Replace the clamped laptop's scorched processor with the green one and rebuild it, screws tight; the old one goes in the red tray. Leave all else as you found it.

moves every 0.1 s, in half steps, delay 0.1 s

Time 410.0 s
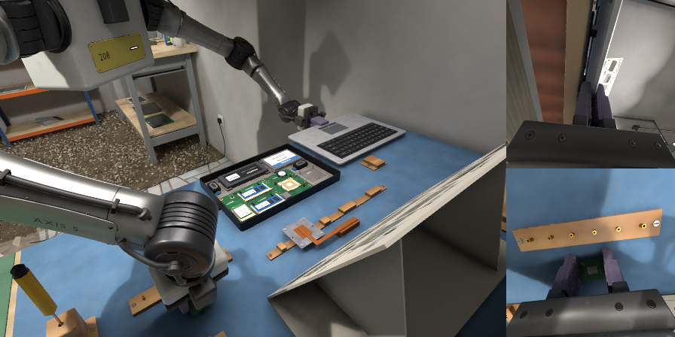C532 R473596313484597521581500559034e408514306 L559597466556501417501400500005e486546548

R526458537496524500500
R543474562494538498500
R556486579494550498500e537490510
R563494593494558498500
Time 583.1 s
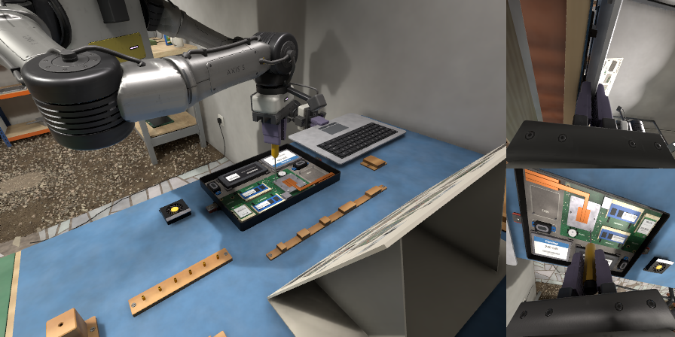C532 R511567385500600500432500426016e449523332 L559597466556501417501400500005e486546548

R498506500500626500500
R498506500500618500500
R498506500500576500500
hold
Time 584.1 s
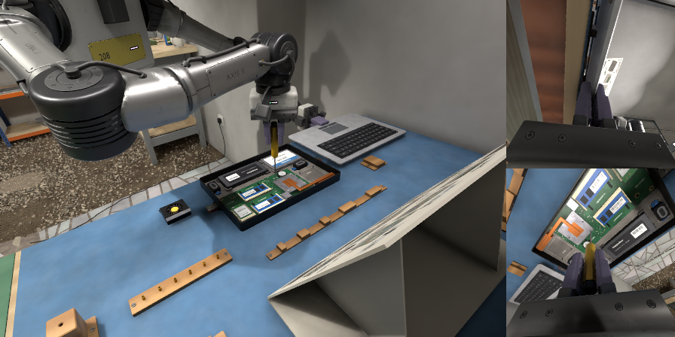C532 R510567385500600500400500506016e448526332 L559597466556501417501400500005e486546548

R502494500500406500500e504480498
R502498500500382500500
R504500500500378500500
R502500502500378500500
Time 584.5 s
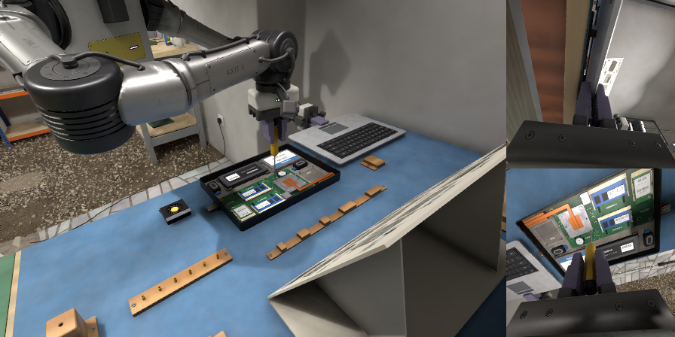C532 R511566385500600500412500452016e449523332 L559597466556501417501400499005e486546548

R502500504500378500500e504486500
R500500504500376500500
R500500502500376500500
R500500502500378500500e502486498
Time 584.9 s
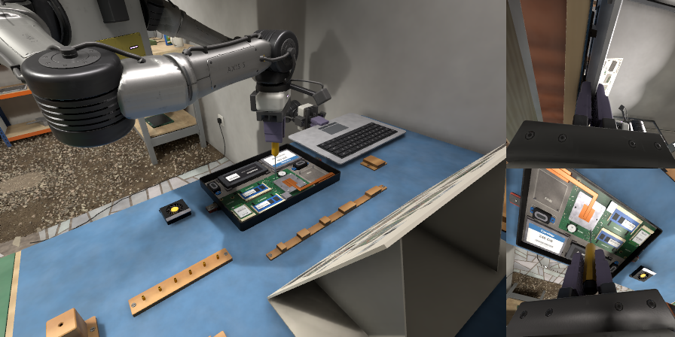C532 R511566385500600500483500402016e449520332 L559597466556501417501400500005e486546548

R500498502500378500500
R500498502500378500500
R498500502500376500500
R498500500498376500500e502484498
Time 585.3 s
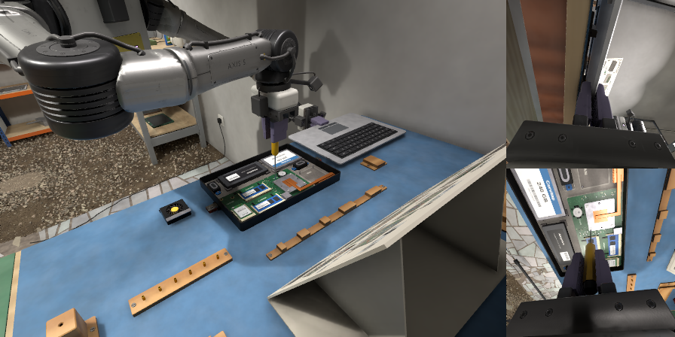C532 R511566386500600500566500425016e450518332 L559597466556501417501400500005e486546548

R498500500498378500500
R498498500500378500500
R498500500500378500500
R498500498500376500500e500490498
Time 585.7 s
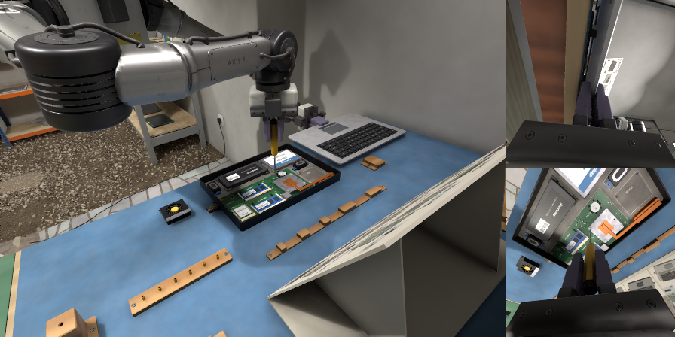C532 R510566386500600500600500504016e450515331 L559597466556501417501400500005e486546548

R498500498500376500500
R500500498500378500500
R500500498500378500500e500490498
R500500498500378500500
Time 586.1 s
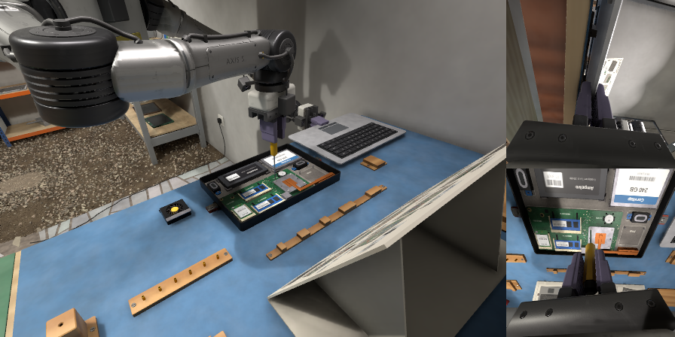C532 R510566386500600500559500581016e450514331 L559597466556501417501400500005e486546548

R500500498500386500500
R500508498500426500500
R500514500500480500500
R500514500500544500500e500502500
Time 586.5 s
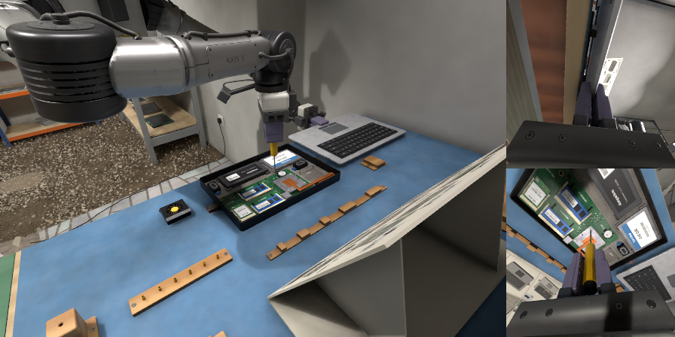C532 R510567385500600500488500599016e450513331 L559597466556501417501400500005e486546548

R500510502500594500500
R500510502500620500500
R500510502500624498500
R500510502500626498500
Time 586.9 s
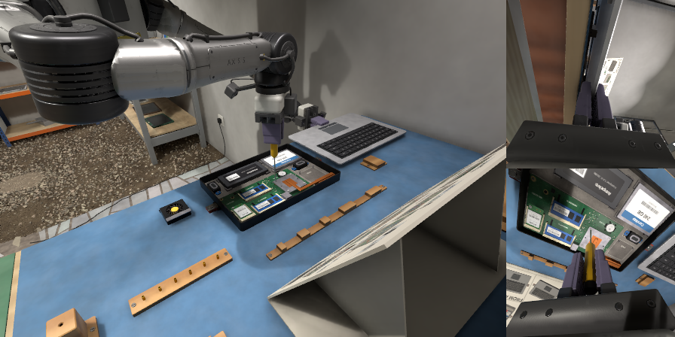C532 R510567386499600500540500592016e450513331 L559597466556501417501400500005e486546548

R502510500500626500500e500510502
R502510500500626500500
R502510500498624500500
R500510500498624498500
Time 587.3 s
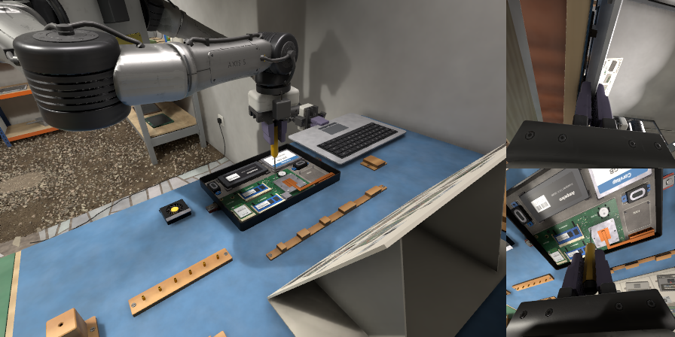C532 R511567386499600500599501515016e450516331 L560597466556501417501400500005e486546548

R500510500498626498500
R500510498500626500500e496514500
R502510498500626500500e498512502
R500510498500626500500e498514502
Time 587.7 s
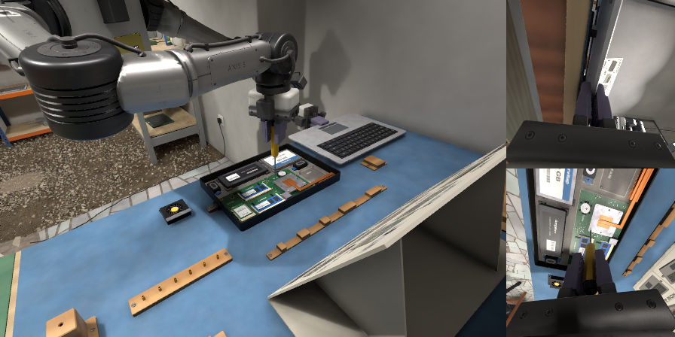C532 R511567386500600500581500441016e450518332 L559597466556501417501400500005e486546548

R500510498500626500500e498516502
R498510498500626500500e496516500
R498510498500626500500e498514502
R498510500500626500500
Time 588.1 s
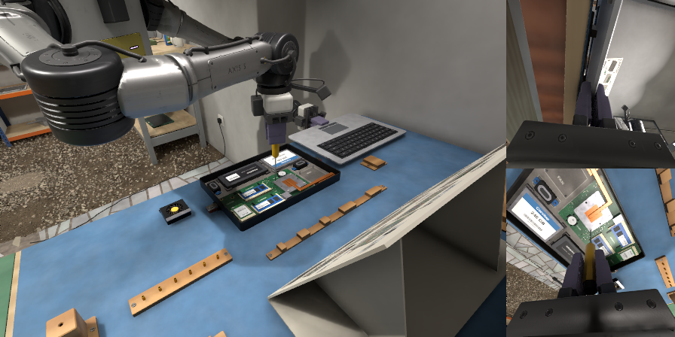C532 R511567385500600500504500400016e449520332 L560597466556501417501400500005e486546548

R498510500500626500500
R498510500500626500500
R498510500500626500500
R496510500500626500500e496518502
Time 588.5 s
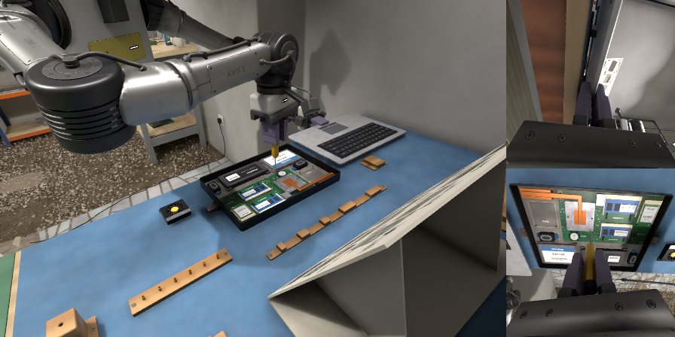C532 R511567385500600500425500434016e449523332 L560597466556501417501400500005e486546548

R496510500500618500500
R498510500500576500500
R498510500500532500500
hold
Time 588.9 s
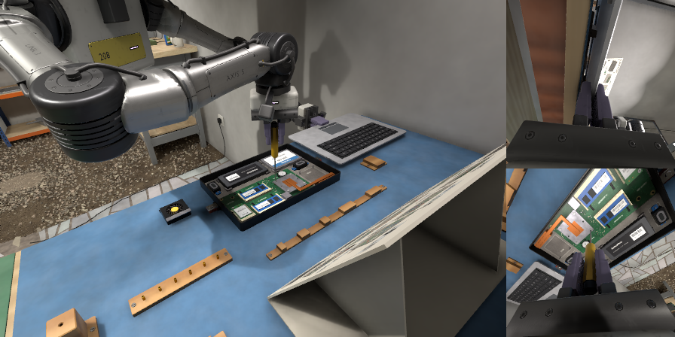C532 R511567385500600500400500505016e448526333 L559597466556501417501400500005e486546548

hold
R498502500
R500494500500494500500
R500492500500452500500
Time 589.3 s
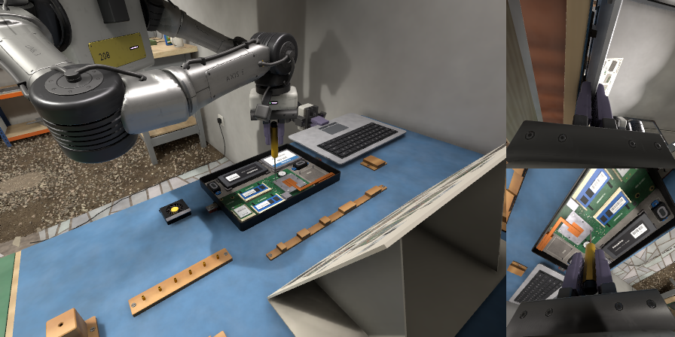C532 R510567385500600500400500506016e448526333 L560597466556501417501400500005e486546548

R502494500500406500500
R504498502500382500500e504482498
R502500502500378500500
R502500502500378500500
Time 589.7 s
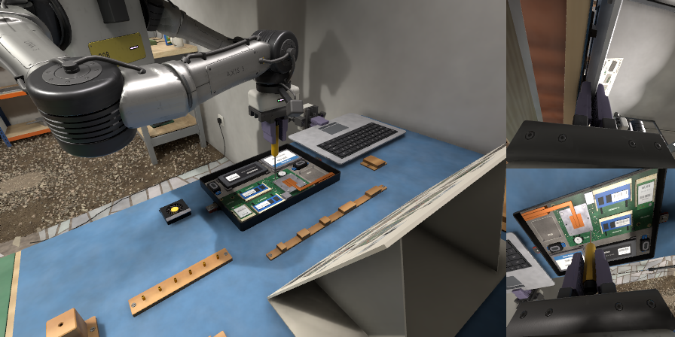C532 R511566385500600500418500442016e448524332 L559597466556501417501400500005e486546548

R502500502500378500500e504482498
R502498502500378500500
R500498502500376500500
R500500502500376500500
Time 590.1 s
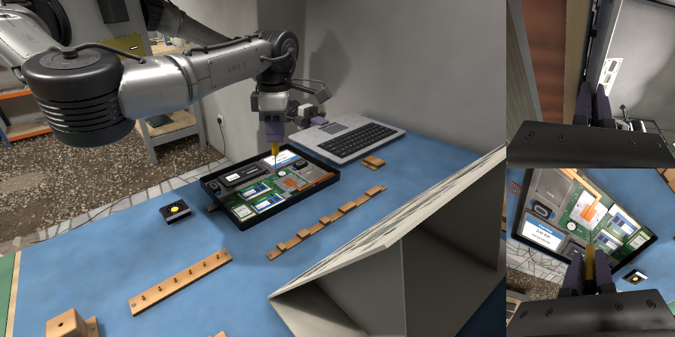C532 R511566385500600500493500400016e449521332 L559597466556501417501400500005e486546548

R498502502500378500500e502486498
R498500502500378500500
R498498502500378500500
R498500502500378500500
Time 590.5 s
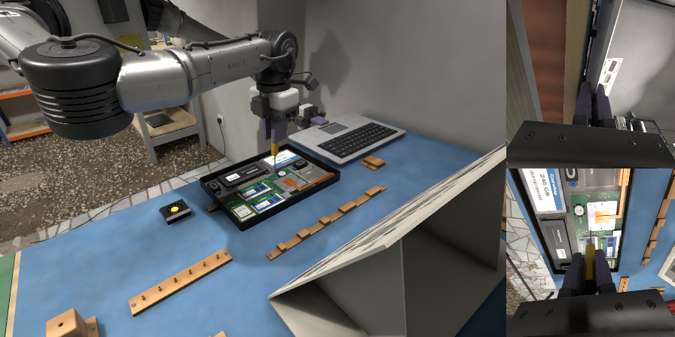C532 R511566386500600500574500433016e450518332 L559597466556501417501400500005e486546548

R498500500500376500500e502484498
R498500500500376500500
R500498500500378498500
R498500500500378500500
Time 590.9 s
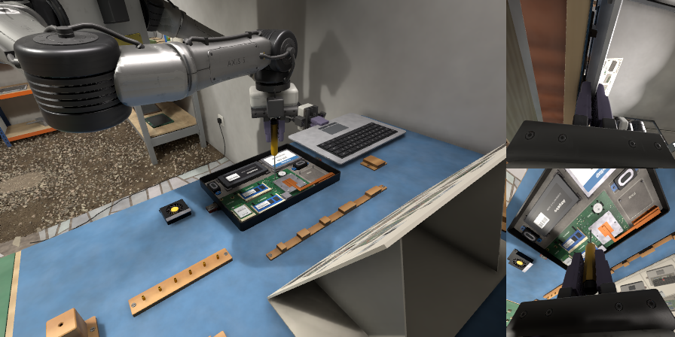C532 R510566386500600500599500515016e450516331 L559597466556501417501400500005e486547548

R498500498500376500500
R498500498500376500500e500488498
R500500498500378500500
R500500498500378500500
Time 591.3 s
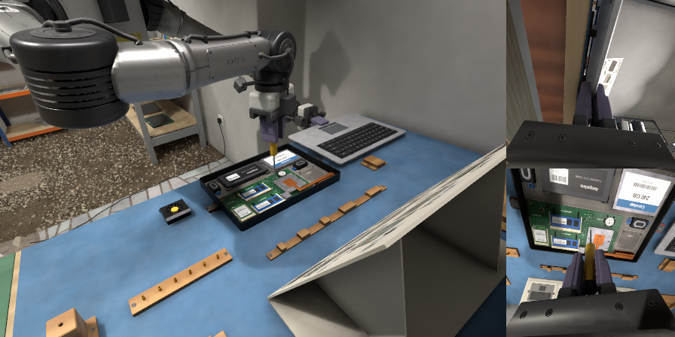C532 R510566386500600500550500587016e450514331 L559597466556501417501400500005e486546548

R500502498500386500500
R500508498500426500500e500492498
R500516498500480500500
R500514500500544500500
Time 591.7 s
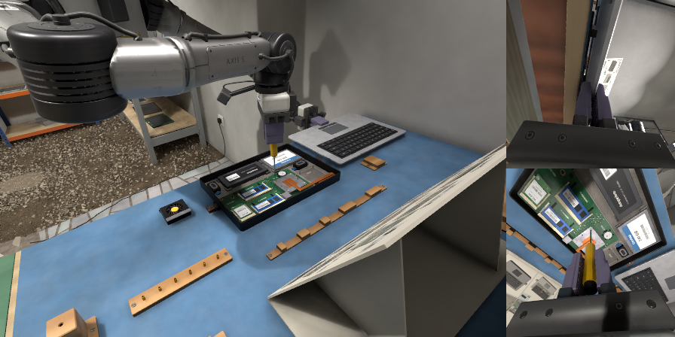C532 R510567385500600500487500599016e450513331 L559597466556500417500400500005e486546548

R500512502500594500500
R500512502500620498500
R500512502500626498500
R500512502500626500500e498510500
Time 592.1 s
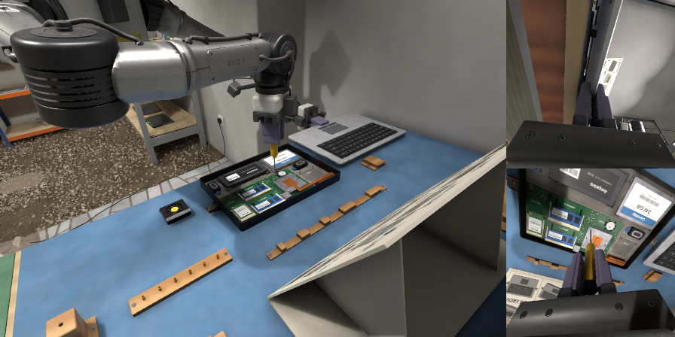C532 R510567386500600500550500587016e450514331 L559597466556501417501400500005e486546548

R500512502500626500500e500508502
R500512500498626500500
R500512500500628500500
R500512500500628500500
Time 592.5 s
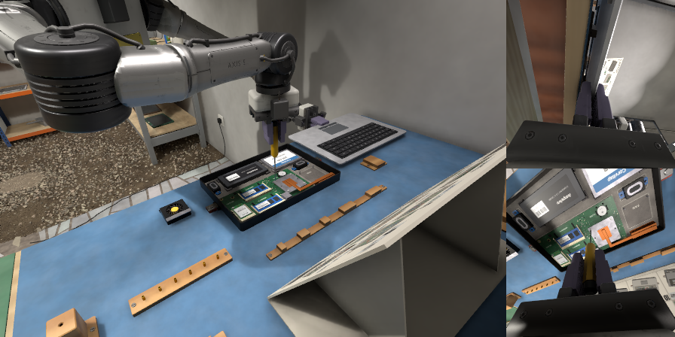C532 R511567386500600500599500516016e450516331 L560597466556501417501400500005e486546548

R500512500500626500500
R500512500500626500500
R500512500500628500500e498514502
R500512498500628500500e498512502
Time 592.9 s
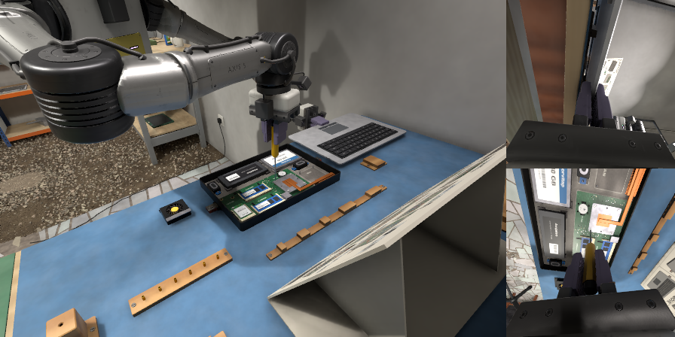C532 R511567386500600500574500433016e450519332 L560597466556501417501400500005e486546548

R500512498500626500500e498514502
R498512498500626500500
R498512500500618500500
R498512500500578500500
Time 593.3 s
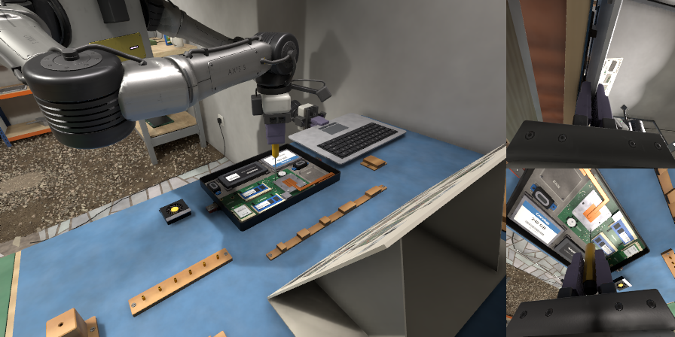C532 R511567385500600500494500400016e449521332 L560597466556501417501400500005e486546548

hold
R498512500500508500500
hold
R498508500
R496488498
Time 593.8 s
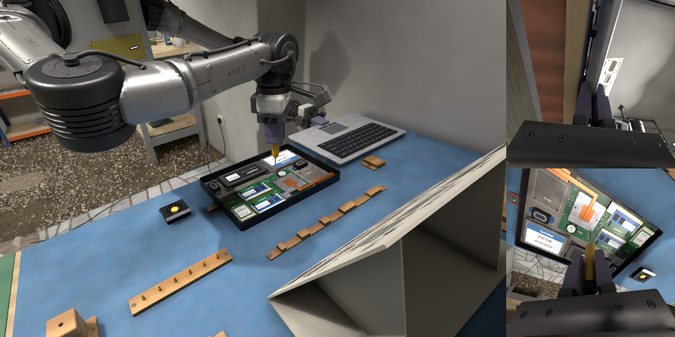C532 R511567385500600500472500404016e449523332 L560597466556501417501400500005e486546548

R492466494
R479456477500504500500
R464466458
R444480435500504500500
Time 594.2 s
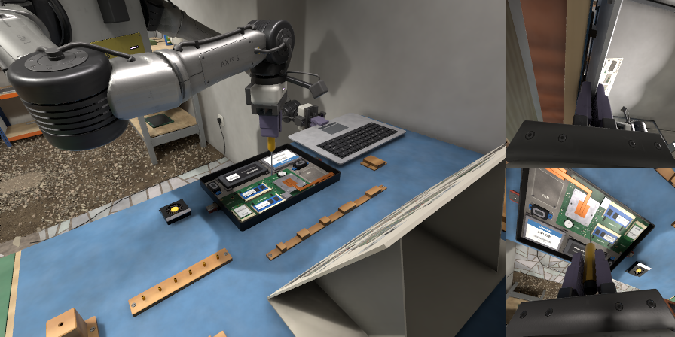C532 R508561382500600500470500405016e447520330 L560597466556501417501400500005e486546548

R428490422500504500500e420484434
R421492414500504500500
R421492412498504500500
R421492412500506500500
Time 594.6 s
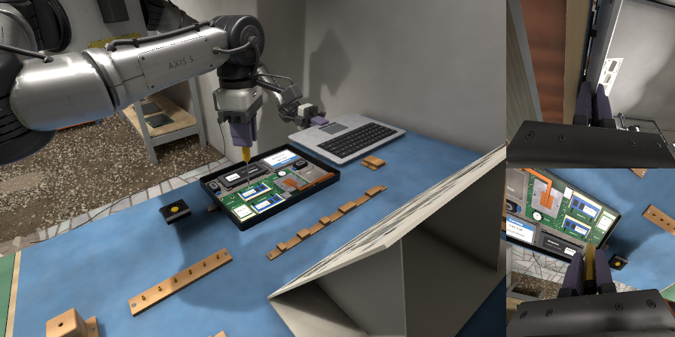C532 R491558363501600499468500405016e426517313 L559597466556501417501400500005e486546548

R419492412500506500500
R419492412500504500500
R419492412500504500500
R421492412500506500500
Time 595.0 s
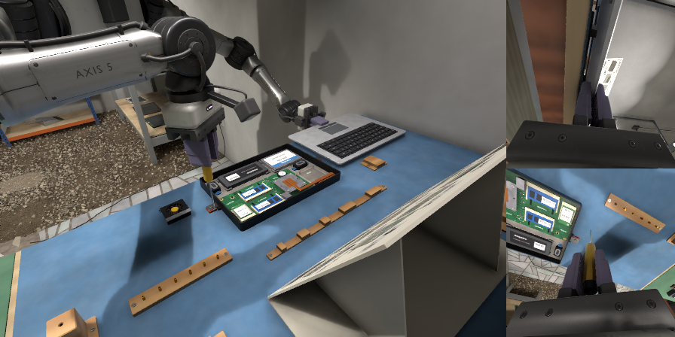C532 R476556347501600500465500406016e409514306 L559597466556501417501400500005e486546548

R421492412
R421492412498504500500
R419492412498506500500
R419492412
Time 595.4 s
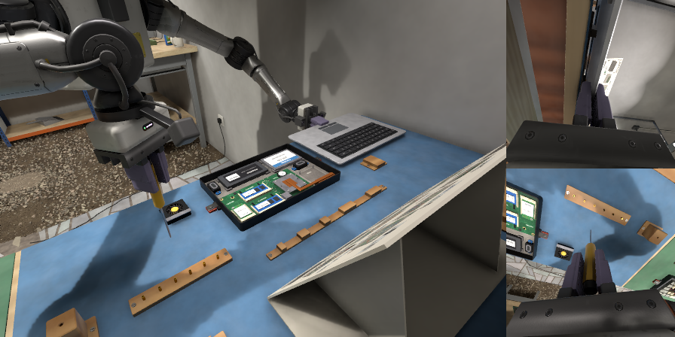C532 R459555328502600499461500408016e385508302 L559597466556501417501400500005e486546548

R421492412500504500500
R421492412500506500500
R421492414500506500500
R430496422500504500500e429478518
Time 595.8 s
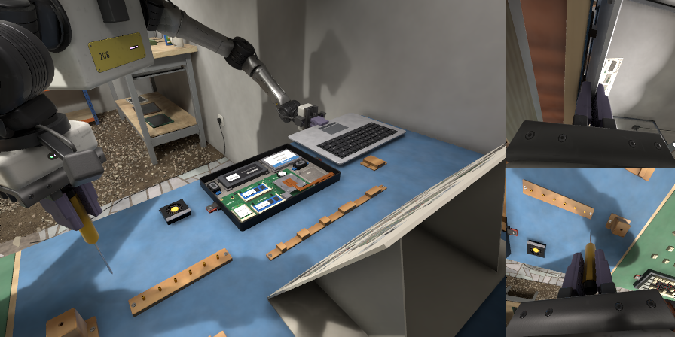C532 R443553310502600499458500409016e363500303 L559597466556501417501400500005e486546548

R442504435498504500500
R462522458
R477536477
R491528490
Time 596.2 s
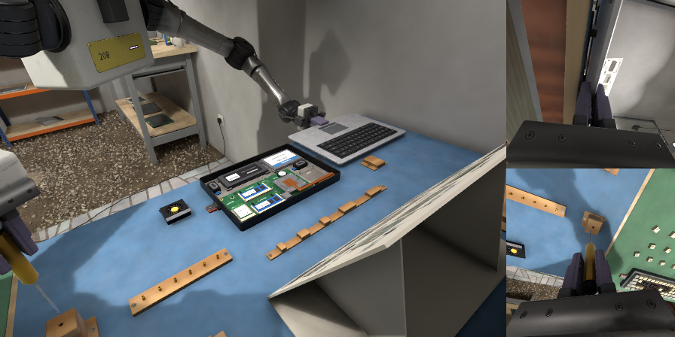C532 R432556298502600499456500410016e351496307 L559597466556501417501400500005e486546548

R498510496
hold
hold
R502512500502500500500
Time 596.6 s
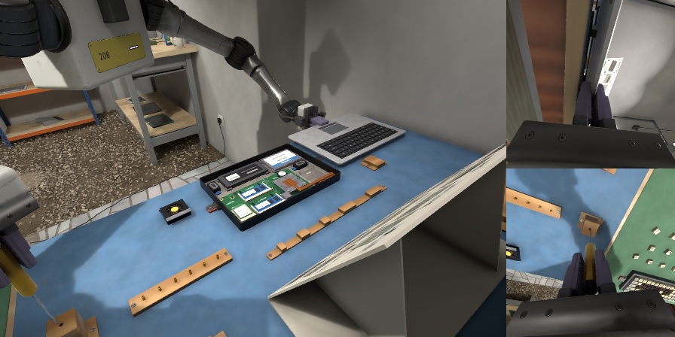C532 R431558297502600498456499410016e351496307 L559597466556501417501400500005e486546548

R502528500
R502542500
R502546500
R502540500
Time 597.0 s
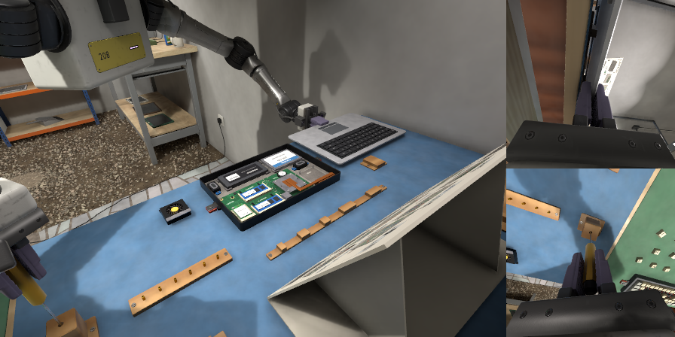C532 R431565297501600500456500410016e352497307 L559597466556501417501400500005e486546548

R502530500
R500516498
hold
hold
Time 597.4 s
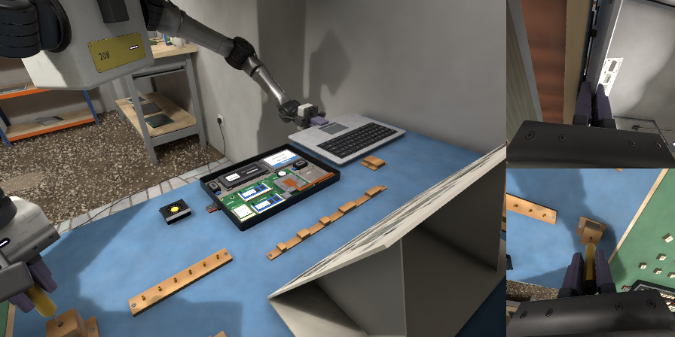C532 R431570297501600500456500410016e354498306 L559597466556501417501400500005e486546548

hold
R502500500500498500529
hold
hold
hold
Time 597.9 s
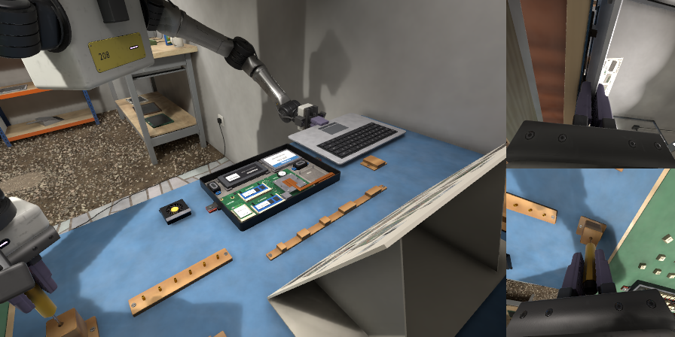C532 R431570297501600500457501410016e354498306 L559597466556501417501400500005e486546548

hold
hold
hold
hold
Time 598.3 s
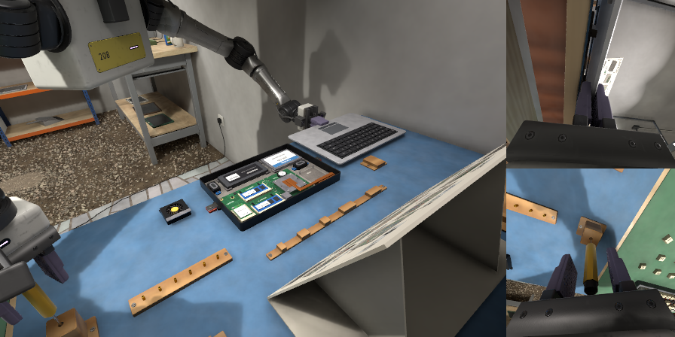C532 R431570297502600500457501410045e354498306 L559597466556501417501400500005e486546548

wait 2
R500472500500500500521
R500446500
R500428500
R502426506500502500500
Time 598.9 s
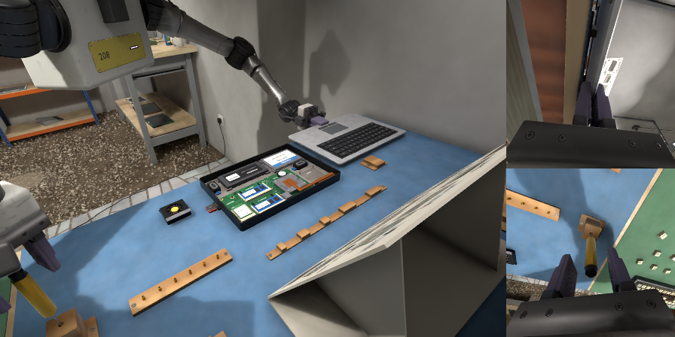C532 R431561297502600500457500410053e352496307 L559597466556501417501400500005e486546548

R507440524500506500500
R515464547500508500500
R524486573500512500500
R529502591500518500500
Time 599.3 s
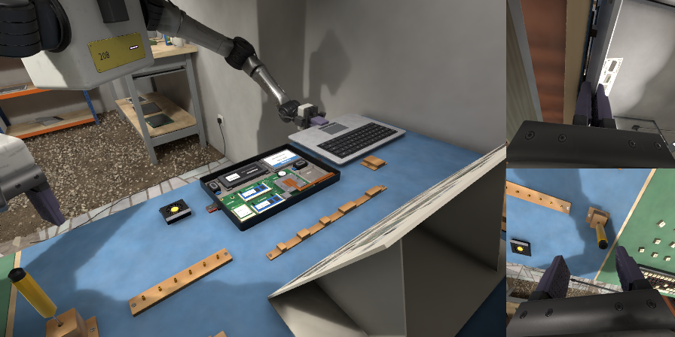C532 R433552304502600499453500412066e351496307 L559597466556501417501400500005e486546548

R532518602502520502500
R534530604502520502500
R534544602502520500500
R529556597502522500500
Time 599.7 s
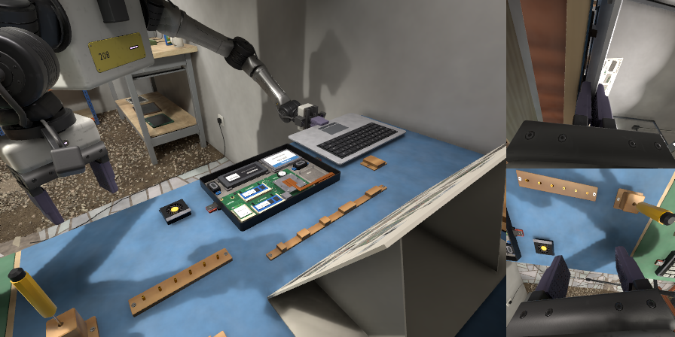C532 R441558328501600499439500421066e363501303 L559597466556501417501400500005e486546548

R527566591502522500500
R527574585502520500500
R527578581500520500500e582548497
R525580581500520502500
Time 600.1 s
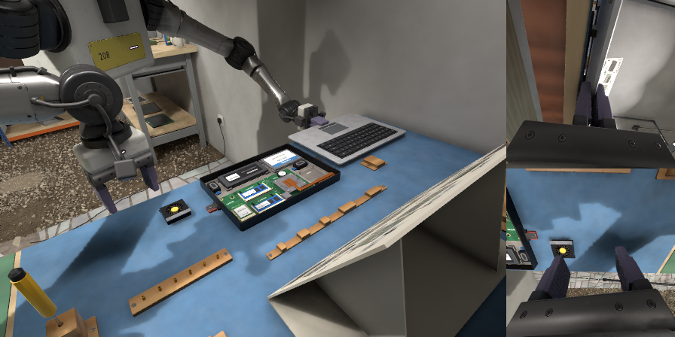C532 R446571344501600500429501430066e375508302 L559597466556501417501400500005e486546548

R525578581502520500500
R522578577502518500500
R520564563500516500500
R515546545500512500500
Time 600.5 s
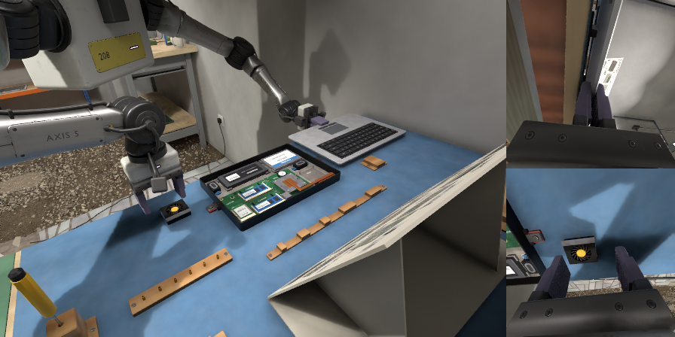C532 R450587361500600500420500440066e392520304 L559597466556501417501400500005e486546548

R507524524
R502508508
hold
hold
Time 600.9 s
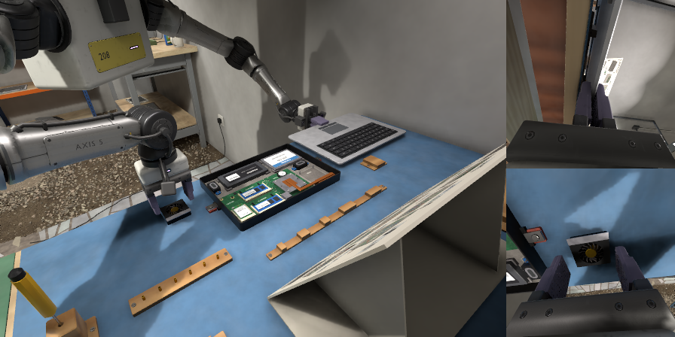C532 R452592365500600500418500443066e398526306 L559597466556501417501400500005e486546548

R500512498
R500524498
R498528500
R500522500
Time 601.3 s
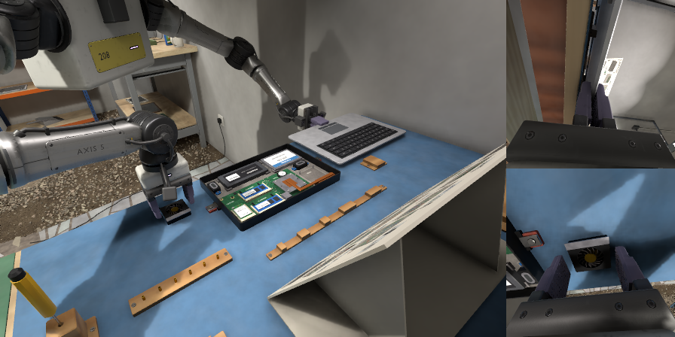C532 R452596365500600500418500443066e398528307 L559597466556501417501400500005e486546548

R500514500
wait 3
R500500500500500500460
R500500500500500500460
R500500500500500500460
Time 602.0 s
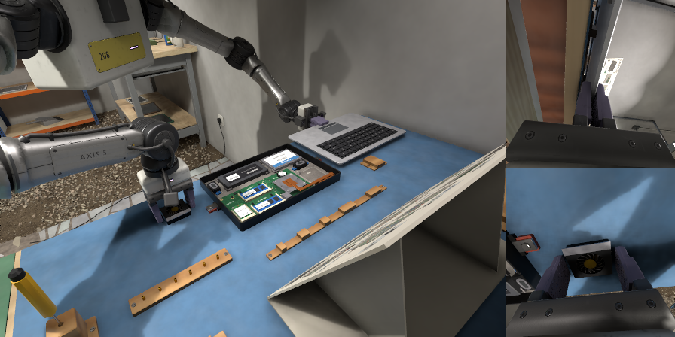C532 R452598365500600500418500443066e399529307 L559597466556501417501400500005e486546548

hold
R500500500500500500460
R500500500500500500490
R500500500500500500490
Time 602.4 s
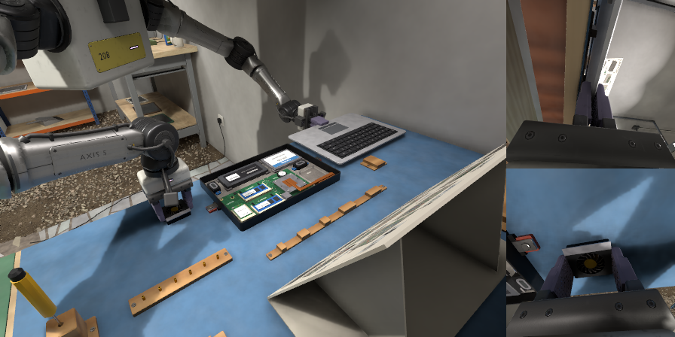C532 R452598365500600500418500443055e399529307 L559597466556501417501400500005e486546548

R500500500500500500490
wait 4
R502478500
R506458502
R522452507
R543460516
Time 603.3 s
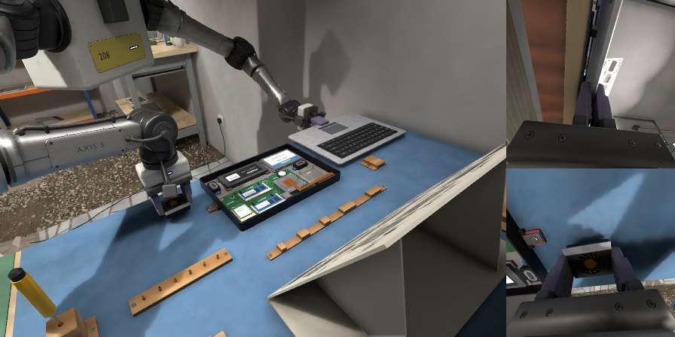C532 R452592365500600500418500443055e399527306 L559597466556501417501400500005e486546548

R572474526e571504518
R594488533
R608494536
R612496538
